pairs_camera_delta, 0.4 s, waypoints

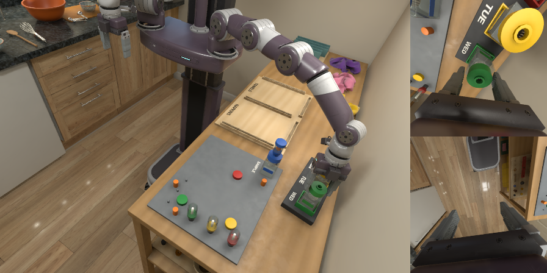R -336 -331 931, -10 71 70, 85 43 -31, 94. L 375 171 813, -14 81 57, 96 26 -13, 62. Base. Camera 1641, 10 -71 -69

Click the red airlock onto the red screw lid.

R: position x=+0 y=+0 z=+0 | L: position x=+1 y=-15 z=-13 rotation rx=+0.5 ry=-2.2 rz=-2.0 | base forward=+0 left=+0 turn_left=+0.0
